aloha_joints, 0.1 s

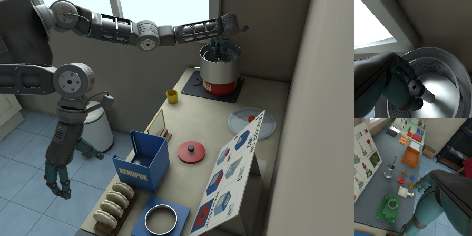R joints 109 -9 -113 52 -88 97 -54, 629 29 395, 5 11 -99, 35 -93 -8, 96, tips 15 -12 123, 21 106 124, 4 106 125, -13 107 122. L joints 24 56 35 38 -14 -103 101, 209 878 200, 1 1 -100, 97 -26 0, 42, tips 15 -18 124, 23 -76 125, 6 -75 125, -10 -41 66. Torso joints 425. Camera 1111 -12 920, -62 41 -67, 60 79 -7
[0.427, 0.976, 0.619, 0.666, -0.250, -1.794, 1.762, 0.44, 0.015, -0.018, 0.124, 0.023, -0.076, 0.125, 0.006, -0.075, 0.125, -0.010, -0.041, 0.066, 1.895, -0.154, -1.978, 0.904, -1.537, 1.696, -0.939, 1.00, 0.015, -0.012, 0.123, 0.021, 0.106, 0.124, 0.004, 0.106, 0.125, -0.013, 0.107, 0.122, 0.425]

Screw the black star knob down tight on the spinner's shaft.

[0.424, 0.975, 0.621, 0.669, -0.249, -1.794, 1.760, 0.41, 0.015, -0.020, 0.124, 0.023, -0.073, 0.125, 0.006, -0.073, 0.125, -0.010, -0.041, 0.066, 1.895, -0.154, -1.978, 0.904, -1.537, 1.696, -0.939, 1.00, 0.015, -0.012, 0.123, 0.021, 0.106, 0.124, 0.004, 0.106, 0.125, -0.013, 0.107, 0.122, 0.425]
